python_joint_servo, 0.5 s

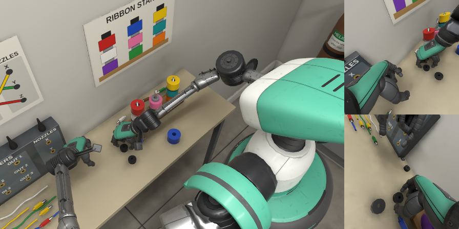R joints 82 4 -116 75 50 -39 64, 493 123 24, 0 -1 -100, 83 56 -1, 25, tips 15 19 124, 15 75 125, 6 43 74, -10 40 66, -22 39 60. L joints 69 70 -85 94 107 -39 -13, 494 266 119, -13 -26 -96, -88 48 -1, 29, tips 15 -16 124, 15 -77 126, 7 -44 74, -10 -40 66, -22 -39 59. Torso joints 362. Base. Camera -38 484 1081, 39 -46 -80, -71 -70 7
right.servo_j([1.432, 0.073, -2.017, 1.307, 0.869, -0.679, 1.112])
right.gripper.move(0.025)
right.move_thumb(0.015, 0.019, 0.124)
right.move_index(0.015, 0.075, 0.125)
right.move_middle(0.006, 0.043, 0.074)
right.move_ring(-0.010, 0.040, 0.066)
right.move_little(-0.022, 0.039, 0.060)
left.servo_j([1.212, 1.225, -1.484, 1.646, 1.860, -0.688, -0.224])
left.gripper.move(0.029)
left.move_thumb(0.015, -0.016, 0.124)
left.move_index(0.015, -0.077, 0.126)
left.move_middle(0.007, -0.044, 0.074)
left.move_ring(-0.010, -0.040, 0.066)
left.move_little(-0.022, -0.039, 0.059)
torso.move(0.362)
base.move(0.000, 0.000, 0.000)

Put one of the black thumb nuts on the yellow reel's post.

right.servo_j([1.427, 0.060, -2.042, 1.287, 0.858, -0.658, 1.134])
right.gripper.move(0.021)
right.move_thumb(0.015, 0.023, 0.124)
right.move_index(0.015, 0.070, 0.125)
right.move_middle(0.006, 0.044, 0.075)
right.move_ring(-0.010, 0.041, 0.066)
right.move_little(-0.021, 0.040, 0.060)
